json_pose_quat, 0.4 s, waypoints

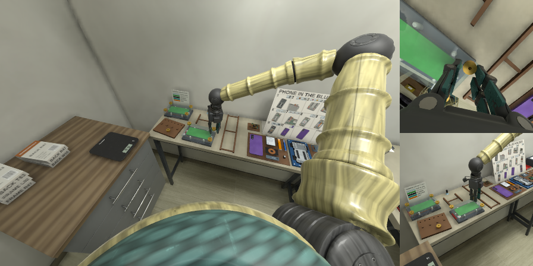R 673 -310 70, 0 -1 -100, -25 -97 1, 32. Base. Head -19 46. Camera 126 -27 665, 66 -23 -72, -33 -95 0
{"arm": {"position": [0.673, -0.310, 0.070], "rotation": [0.005, 0.992, -0.128, -0.001], "gripper": 0.032}, "base": [0.000, 0.000, 0.000], "head": [-0.331, 0.802]}

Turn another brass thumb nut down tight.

{"arm": {"position": [0.667, -0.311, 0.070], "rotation": [0.004, 0.992, -0.129, -0.002], "gripper": 0.031}, "base": [0.000, 0.000, 0.001], "head": [-0.329, 0.802]}
